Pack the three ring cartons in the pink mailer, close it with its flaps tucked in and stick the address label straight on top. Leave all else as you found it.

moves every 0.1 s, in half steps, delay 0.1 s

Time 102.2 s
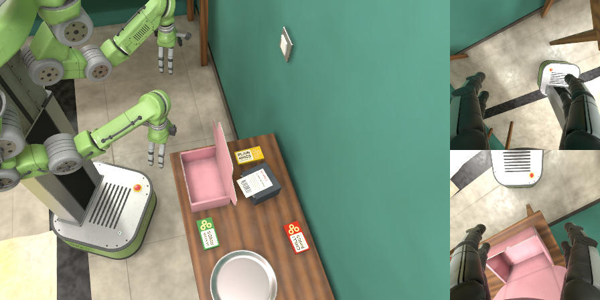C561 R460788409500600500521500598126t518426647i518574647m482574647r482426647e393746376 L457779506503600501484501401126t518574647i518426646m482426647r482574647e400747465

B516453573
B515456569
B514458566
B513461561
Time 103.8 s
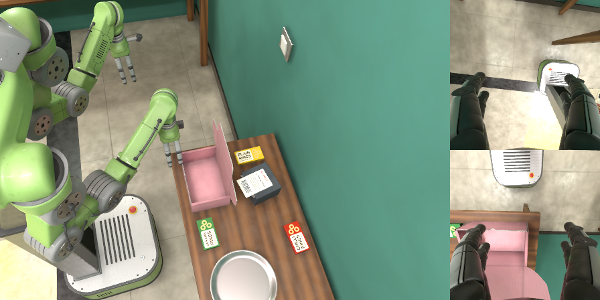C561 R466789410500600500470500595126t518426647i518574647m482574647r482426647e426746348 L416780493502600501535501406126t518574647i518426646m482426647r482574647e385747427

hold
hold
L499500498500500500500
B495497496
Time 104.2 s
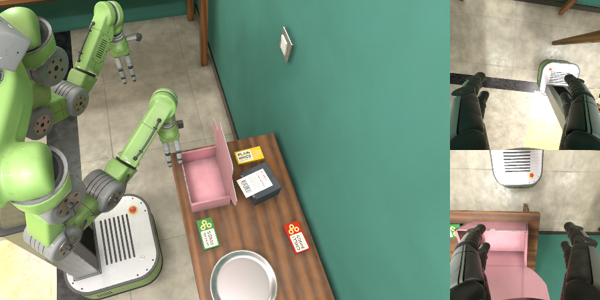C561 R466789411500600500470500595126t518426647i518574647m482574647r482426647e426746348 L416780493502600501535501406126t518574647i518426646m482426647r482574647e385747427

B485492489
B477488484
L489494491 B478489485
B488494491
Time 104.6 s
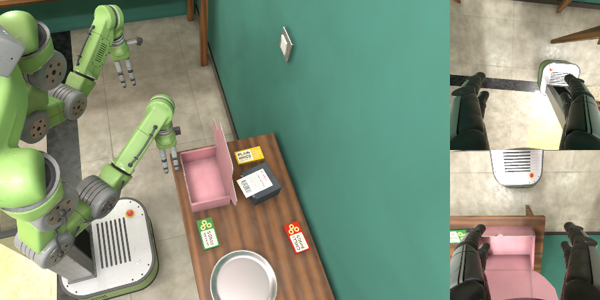C561 R462789403499600500473500596126t518426647i518574647m482574647r482426647e420746342 L416780488502600502531501405126t518574647i518426646m482426647r482574647e383747423

hold
hold
hold
hold
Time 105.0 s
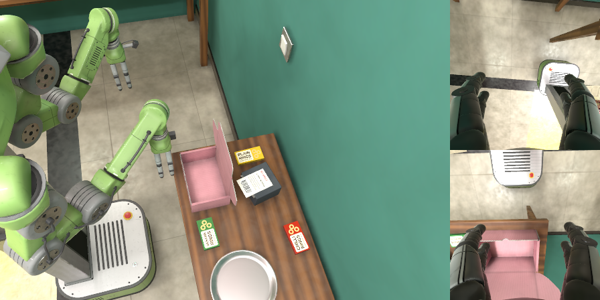C561 R461789401499600500474500597126t518426647i518574647m482574647r482426647e417746339 L414780485502600501531500405126t518574647i518426646m482426647r482574647e381747420

hold
hold
hold
hold
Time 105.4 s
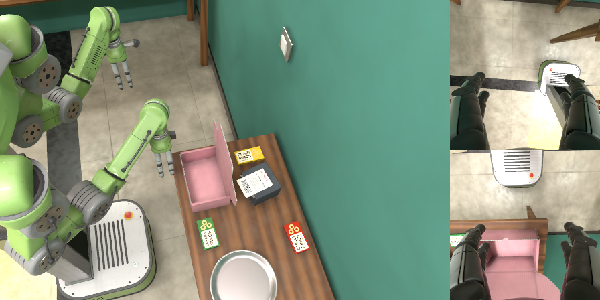C561 R460788400500600500474500597126t518426647i518574647m482574647r482426647e417746339 L414779485503600502530501405126t518574647i518426646m482426647r482574647e381747420

hold
R520504483499504496500 L522492524512518499500
R539506462497508490500 L546480548524538500500
R555512449496510488500 L574464570538552502500
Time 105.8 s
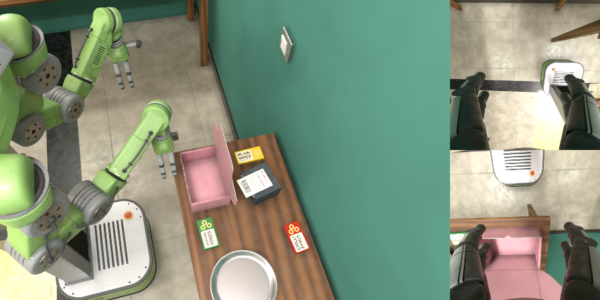C561 R464789398502600500476501597126t518426647i518574647m482574647r482426647e418746338 L418779489503600507521506402126t518574647i518426646m482426647r482574647e382748421

R563512440495510486500 L593462576545560505500
R574514428491512484500 L600460576548562505500e548520540
R577514416490514483500 L595464568548558505500
R579514400489514481500 L585468557548554505500
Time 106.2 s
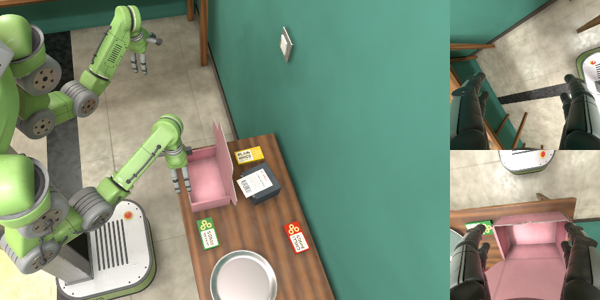C561 R480792384512599495485507599126t518426647i518574647m482574647r482426647e418749335 L438773505506594534477535409126t518574647i518426646m482426647r482574647e391753431

R578512388488514479500e503510476 L574470548548548505500e517516507
R574512376485516479500 L566476541546544506500
R568510371483516480500 L560480536546540506500
R560508367481514479500 L556482534545538505500
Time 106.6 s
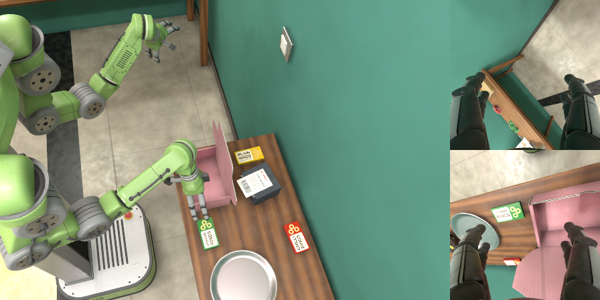C561 R497794359525596484498517599126t518426647i518574647m482574647r482426647e418751329 L455769515517579558445557439126t518574647i518426646m482426647r482574647e395756432

R553508364478514476500 L552484529545534505500
R549506362475512476500 L548484522545532505500
R546504364471510474500e490516485 L544484518544530503500
R550502384469504470500 L539484514544528503500
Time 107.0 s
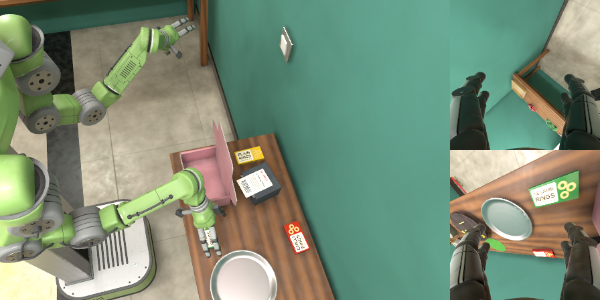C561 R510795329537587467511532594126t518426647i518574647m482574647r482426647e415756324 L467766521530560574430567475126t518574647i518426646m482426647r482574647e395762429

R556500413468498466500 L537482511544528503500
R567492453471490462500 L535482505544526503500
R575486488472484461500 L533484501544524503500
R583476517475478459500 L529482496544524503500
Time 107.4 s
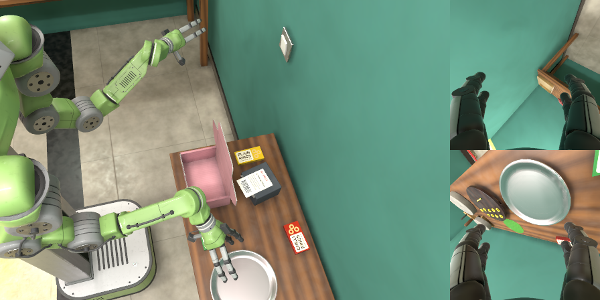C561 R524794313557566452518547586126t518426647i518574647m482574647r482426647e413761322 L477764522544537582425566510126t518574647i518426646m482426647r482574647e392767426

R586470535478474459500 L529482492544524503500
R585464543481472459500 L525482487544524503500
R584460549482470461500 L524482483546522502500
R580458551481468462500 L522482479547522504500
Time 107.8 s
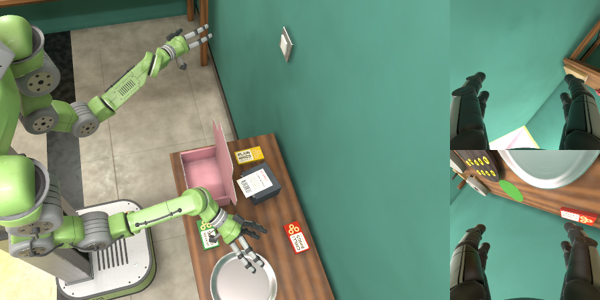C561 R544787320581539456518555581126t518426647i518574647m482574647r482426647e418765323 L484760520558513581428554543126t518574647i518426646m482426647r482574647e388771422

R578458550480466465500 L523482474547522504500
R573460544480464468500 L524484471547522504500
R567464536476464473500 L526484467548522505500
R562472525472466478500 L525486463549522507500
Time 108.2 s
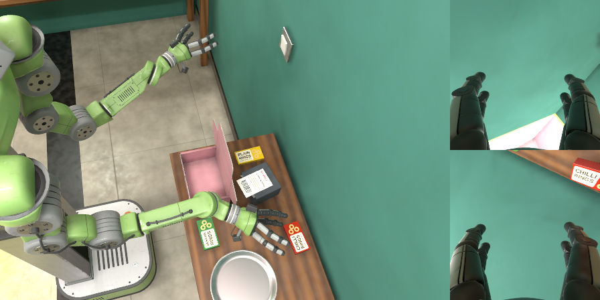C561 R561778331596512473513564576126t518426647i518574647m482574647r482426647e425768325 L490757513570489570435532570126t518574647i518426646m482426647r482574647e386774421

R558480513467468484500 L525488460551522506500
R551496496457470491500 L529488458553522506500
R543508477445472495500 L530488456553522506500
R530522459428478499500 L532492455555522508500
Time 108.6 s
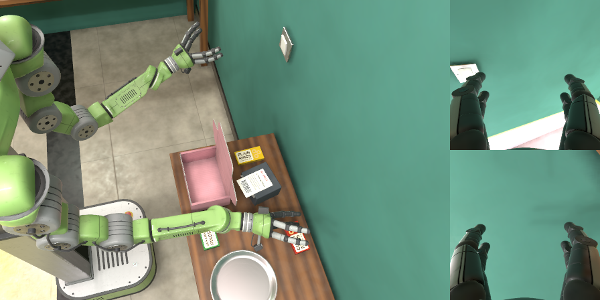C561 R574774332600498494505582556126t518426647i518574647m482574647r482426647e433769324 L497754504581470550447498585126t518574647i518426646m482426647r482574647e387775421

R514524451414486503500 L532492452557524508500
R501508477407490500500 L534490451559524507500
R493486515407490493500 L532492452561522506500
R494468553407482490500 L532494455564522504500
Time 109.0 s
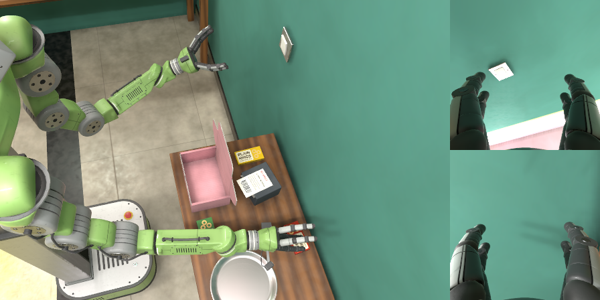C561 R577778326600498507503600495126t518426647i518574647m482574647r482426647e437772320 L506752492590460520463458583126t518574647i518426646m482426647r482574647e391775426

R498456580411474489500 L532494455567522501500
R503458584414468493500 L530492452570522499500
R507470576419466496500 L527494449574522497500
R508482556426468503500 L526496447579524493500
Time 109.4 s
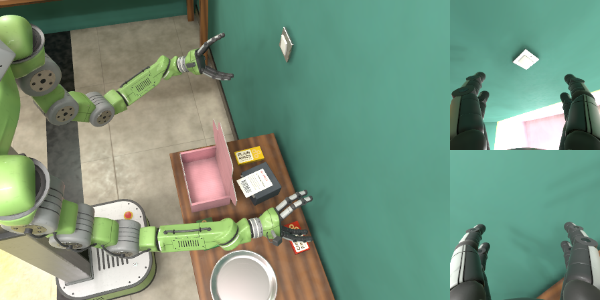C561 R578770343596502527517574435126t518426647i518574647m482574647r482426647e438773321 L513752481590460485474421556126t518574647i518426646m482426647r482574647e399773435

R507492534433472509500 L524498444582524491500
R505504511438474512500 L523502439586526486500
R504510492440478516500 L524506434589528481500
R501514474445484519500 L525514431591528477500
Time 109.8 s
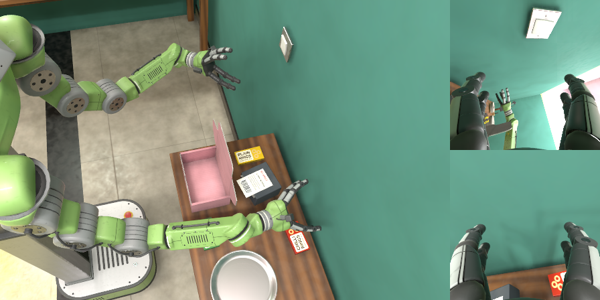C561 R579771349588525539530535411126t518426647i518574647m482574647r482426647e445768321 L519753467581474447472404504126t518574647i518426646m482426647r482574647e409767445

R498514462448488520500 L527522427590530475500
R496510456454492518500 L532528424586532473500
R495508455463494517500 L536534423585534471500
R496504471478498511500 L539538423582534474500
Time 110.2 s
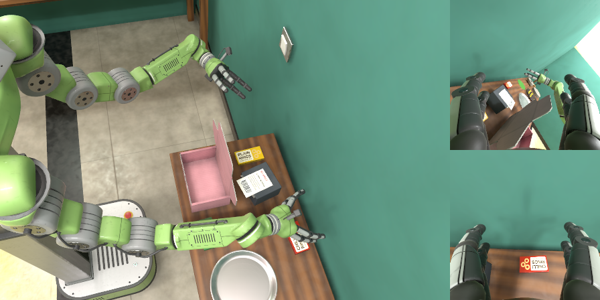C561 R579775341581550532534505406126t518426647i518574647m482574647r482426647e452762320 L525760450564504423449427454126t518574647i518426646m482426647r482574647e422758450

R497500490492500506500 L540540425579536473500
L541540427577536474500
L541536429573536475500
L536528440564534476500
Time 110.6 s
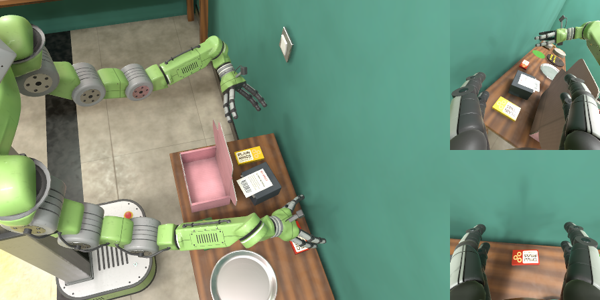C561 R579775338578555529535500406126t518426647i518574647m482574647r482426647e454760319 L535771434546541421423473442126t518574647i518426646m482426647r482574647e435749447

L528520453555530481500
L515510472532518490500
L502502489510506497500
hold
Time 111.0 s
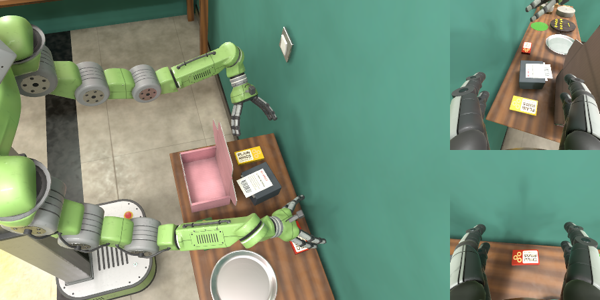C561 R579775338578555529535500406126t518426647i518574647m482574647r482426647e454760319 L540775426537560429412500453126t518574647i518426646m482426647r482574647e444742441

hold
hold
L494498499
L492498499
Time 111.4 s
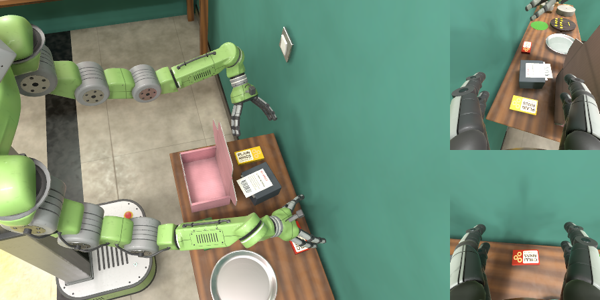C561 R579775338578555529535500406126t518426647i518574647m482574647r482426647e454760319 L540775426538560430412500453126t518574647i518426646m482426647r482574647e444742441

R494498499 L490496497
hold
hold
L494498499
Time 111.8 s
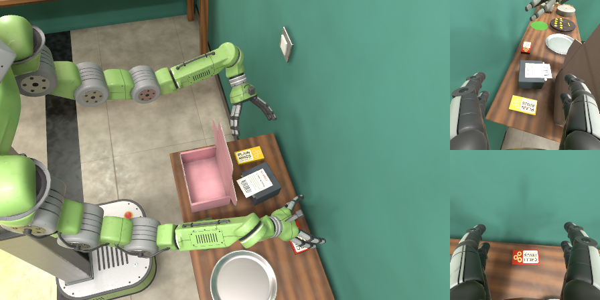C561 R579775338578555529535500406126t518426647i518574647m482574647r482426647e454761319 L540775426538560430412500453126t518574647i518426646m482426647r482574647e443743441

hold
L494500499
R497506500e508502501 L494506499e507498503
R497518500e508514501 L494516499e507510503
R497530500e508528501 L494530499e508522501
R497540500e508536501 L496540498e508530501
